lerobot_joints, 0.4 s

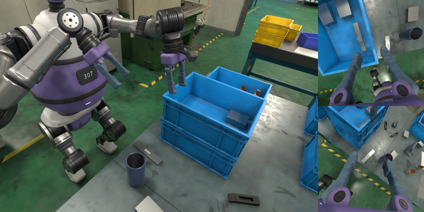R joints 81 32 -52 117 -119 98 45, 513 -105 339, 63 26 -74, 42 -91 4, 67. L joints 97 -6 -61 38 -119 100 37, 665 20 313, 27 -1 -96, -3 -100 0, 48. Torso joints 152. Camera 917 -476 669, -42 65 -64, 81 59 6
{"right_j1.pos": 80.8, "right_j2.pos": 31.8, "right_j3.pos": -51.8, "right_j4.pos": 116.5, "right_j5.pos": -119.0, "right_j6.pos": 98.1, "right_j7.pos": 45.0, "right_grip.pos": 67, "left_j1.pos": 97.0, "left_j2.pos": -6.2, "left_j3.pos": -61.3, "left_j4.pos": 37.5, "left_j5.pos": -118.7, "left_j6.pos": 99.7, "left_j7.pos": 37.2, "left_grip.pos": 48, "t1.pos": 151.7}

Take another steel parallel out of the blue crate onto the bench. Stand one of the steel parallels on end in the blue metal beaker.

{"right_j1.pos": 76.9, "right_j2.pos": 25.3, "right_j3.pos": -59.4, "right_j4.pos": 101.9, "right_j5.pos": -127.1, "right_j6.pos": 97.1, "right_j7.pos": 51.9, "right_grip.pos": 57, "left_j1.pos": 93.9, "left_j2.pos": -2.7, "left_j3.pos": -63.1, "left_j4.pos": 31.3, "left_j5.pos": -118.9, "left_j6.pos": 94.6, "left_j7.pos": 30.2, "left_grip.pos": 48, "t1.pos": 151.7}
